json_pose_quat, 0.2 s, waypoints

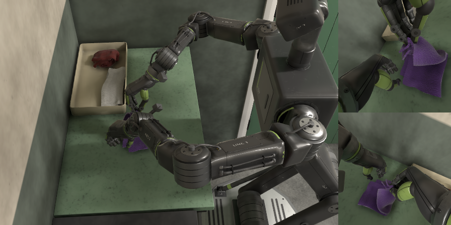R 517 -81 967, 3 33 -94, 100 5 5, 0, tips 16 39 123, 22 52 125, 2 48 126, -12 47 122, -28 49 109. L 560 11 902, 2 0 -100, -79 62 -2, 23, tips 15 -28 124, 21 -66 125, 4 -66 125, -13 -67 122, -28 -69 109. Base. Camera 402 836 1959, 0 -68 -74, -100 0 0
{"right": {"position": [0.517, -0.081, 0.967], "rotation": [0.104, -0.675, -0.718, -0.135], "gripper": 0.000, "thumb": [0.016, 0.039, 0.123], "index": [0.022, 0.052, 0.125], "middle": [0.002, 0.048, 0.126], "ring": [-0.012, 0.047, 0.122], "little": [-0.028, 0.049, 0.109]}, "left": {"position": [0.560, 0.011, 0.902], "rotation": [0.010, -0.439, 0.899, -0.006], "gripper": 0.023, "thumb": [0.015, -0.028, 0.124], "index": [0.021, -0.066, 0.125], "middle": [0.004, -0.066, 0.125], "ring": [-0.013, -0.067, 0.122], "little": [-0.028, -0.069, 0.109]}, "base": [0.000, 0.000, 0.000]}

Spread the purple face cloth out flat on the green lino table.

{"right": {"position": [0.517, -0.080, 0.967], "rotation": [0.103, -0.675, -0.718, -0.135], "thumb": [0.020, 0.071, 0.105], "index": [0.019, 0.032, 0.115], "middle": [0.005, 0.036, 0.119], "ring": [-0.012, 0.048, 0.122], "little": [-0.028, 0.050, 0.109]}, "left": {"position": [0.561, 0.011, 0.902], "rotation": [0.009, -0.440, 0.898, -0.006], "thumb": [0.015, -0.027, 0.125], "little": [-0.028, -0.068, 0.109]}}
